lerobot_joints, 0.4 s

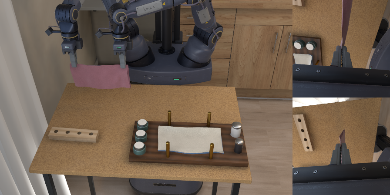R joints -40 4 -58 101 -17 69 77, 377 -376 225, 5 -1 -100, -100 0 -5, 2. L joints -41 49 23 72 -31 80 -21, 377 -167 224, 6 1 -100, -100 1 -6, 2. Torso joints 570. Base. Camera 1628 68 1026, -79 -9 -61, -9 100 -3
{"right_j1.pos": -39.6, "right_j2.pos": 3.7, "right_j3.pos": -57.7, "right_j4.pos": 101.0, "right_j5.pos": -16.5, "right_j6.pos": 68.5, "right_j7.pos": 76.8, "right_grip.pos": 2, "left_j1.pos": -41.5, "left_j2.pos": 48.5, "left_j3.pos": 22.9, "left_j4.pos": 72.3, "left_j5.pos": -30.7, "left_j6.pos": 80.5, "left_j7.pos": -21.2, "left_grip.pos": 2, "t1.pos": 570.5, "forward.pos": 0.0, "left.pos": 0.0, "turn_left.pos": 0.0}

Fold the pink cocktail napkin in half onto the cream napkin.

{"right_j1.pos": -44.7, "right_j2.pos": 6.8, "right_j3.pos": -52.5, "right_j4.pos": 99.5, "right_j5.pos": -15.0, "right_j6.pos": 69.6, "right_j7.pos": 86.8, "right_grip.pos": 0, "left_j1.pos": -34.7, "left_j2.pos": 40.9, "left_j3.pos": 22.4, "left_j4.pos": 77.8, "left_j5.pos": -31.2, "left_j6.pos": 80.0, "left_j7.pos": -27.5, "left_grip.pos": 0, "t1.pos": 570.5, "forward.pos": 0.0, "left.pos": -0.1, "turn_left.pos": 0.0}
